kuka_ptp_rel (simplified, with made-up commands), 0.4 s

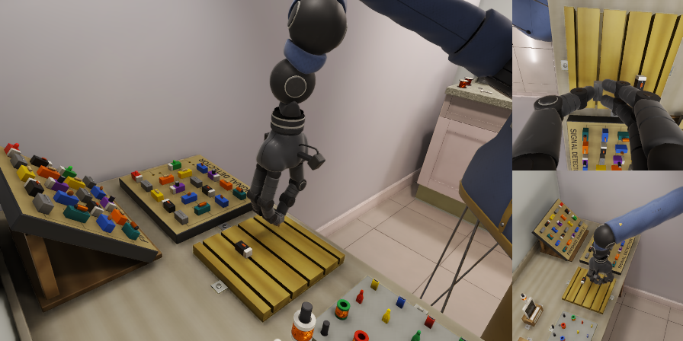R joints 115 13 -109 111 -69 18 141, 645 80 862, 0 0 -100, 69 72 0, 9, tips 0 -15 176, 15 16 178, -15 16 178. Torso joints 524. Base. Camera 666 664 1261, 4 -88 -47, -99 -8 7

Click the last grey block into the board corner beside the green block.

PTP_REL {A1 1.14, A2 4.77, A3 -2.82, A4 -3.65, A5 -0.75, A6 1.67, A7 -8.96}
GRIP(0.0)
SET_torso({t1 1.5})
